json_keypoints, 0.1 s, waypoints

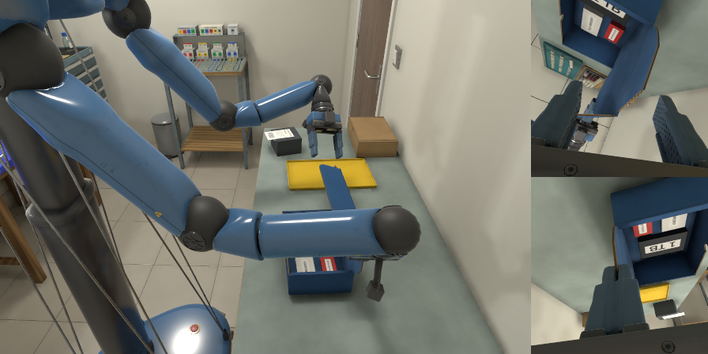R 632 -173 186, -1 57 -82, -100 1 1, 2. L 594 190 232, 4 -77 -64, 94 24 -22, 70. Base. Camera 455 -711 745, -4 83 -55, 100 3 -3
{"right": {"points": [632.1, -241.2, 285.0, 642.6, -173.0, 186.2, 620.5, -172.7, 186.5]}, "left": {"points": [588.6, 282.4, 308.9, 636.0, 200.9, 222.1, 551.3, 179.6, 242.2]}, "base": [0.0, 0.0, 0.000]}

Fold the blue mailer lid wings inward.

{"right": {"points": [632.0, -241.1, 285.4, 641.6, -172.7, 186.7, 621.3, -172.6, 186.9]}, "left": {"points": [590.9, 272.7, 321.6, 643.9, 201.0, 229.6, 556.2, 183.7, 236.3]}, "base": [0.3, 0.2, 0.000]}
